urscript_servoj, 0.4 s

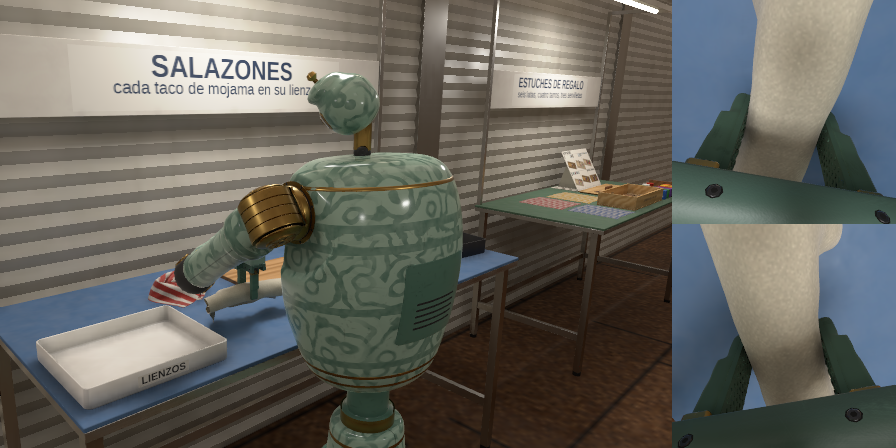R joints 34 31 -20 101 150 161 48, 455 -299 84, 0 -1 -100, 100 -7 0, 50. L joints 57 8 -61 87 101 -135 21, 450 14 83, 0 0 -100, -100 6 0, 50. Torso joints 403. Base. Camera -770 867 643, 70 -68 -24, -69 -72 2
servoj([0.5994, 0.5452, -0.3517, 1.7636, 2.6140, 2.8092, 0.8405]) # right
rq_move(140) # right
servoj([1.0032, 0.1313, -1.0733, 1.5187, 1.7629, -2.3633, 0.3719]) # left
rq_move(140) # left
set_torso([0.403])
set_base([0.000, 0.000, 0.0000])

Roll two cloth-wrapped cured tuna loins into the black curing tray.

servoj([0.6573, 0.5697, -0.4033, 1.7798, 2.6117, 2.8865, 1.0678]) # right
rq_move(148) # right
servoj([1.0364, 0.1606, -1.0647, 1.5574, 1.8479, -2.4168, 0.1875]) # left
rq_move(148) # left
